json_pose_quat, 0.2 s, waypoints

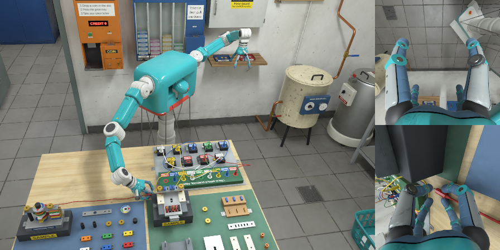R 405 -635 19, 43 51 -75, -88 5 -47, 27, tips 0 -21 123, 19 0 122, 0 19 122, -22 0 123. L 327 426 364, 0 0 -100, 0 -100 0, 126, tips 0 73 123, 73 0 123, 0 -73 123, -73 0 123. Base. Camera 1132 -1393 1267, -45 66 -60, 81 59 4
{"right": {"position": [0.405, -0.635, 0.019], "rotation": [0.354, -0.691, 0.630, 0.013], "gripper": 0.027, "thumb": [0.000, -0.021, 0.123], "index": [0.019, 0.000, 0.122], "middle": [0.000, 0.019, 0.122], "ring": [-0.022, 0.000, 0.123]}, "left": {"position": [0.327, 0.426, 0.364], "rotation": [0.000, 1.000, 0.000, 0.000], "gripper": 0.126, "thumb": [0.000, 0.073, 0.123], "index": [0.073, 0.000, 0.123], "middle": [0.000, -0.073, 0.123], "ring": [-0.073, 0.000, 0.123]}, "base": [0.000, 0.000, 0.000]}

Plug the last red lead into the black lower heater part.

{"right": {"position": [0.404, -0.635, 0.015], "rotation": [0.353, -0.690, 0.632, 0.014], "gripper": 0.029, "thumb": [0.000, -0.019, 0.123], "index": [0.020, 0.000, 0.123], "middle": [0.000, 0.020, 0.123], "ring": [-0.020, 0.000, 0.123]}, "left": {"position": [0.327, 0.425, 0.364]}, "base": [0.000, 0.000, 0.001]}
